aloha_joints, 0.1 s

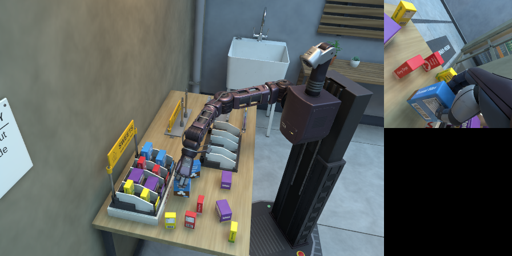R joints 86 7 -93 55 88 -46 -21, 645 81 115, 22 -10 -97, 42 91 0, 25, tips 13 20 104, 20 57 105, 5 57 105, -8 33 49, -17 33 45. Torso joints 677. Base. Camera 881 847 965, -27 -77 -58, -95 30 4
[1.500, 0.114, -1.619, 0.953, 1.528, -0.798, -0.371, 0.31, 0.013, 0.020, 0.104, 0.020, 0.057, 0.105, 0.005, 0.057, 0.105, -0.008, 0.033, 0.049, -0.017, 0.033, 0.045, 0.677, 0.000, 0.000, 0.000]

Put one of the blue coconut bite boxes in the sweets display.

[1.567, 0.252, -1.565, 1.142, 1.664, -0.893, -0.554, 0.12, 0.014, 0.037, 0.099, 0.019, 0.049, 0.103, 0.005, 0.048, 0.102, -0.008, 0.033, 0.049, -0.017, 0.033, 0.044, 0.673, 0.000, 0.000, 0.000]
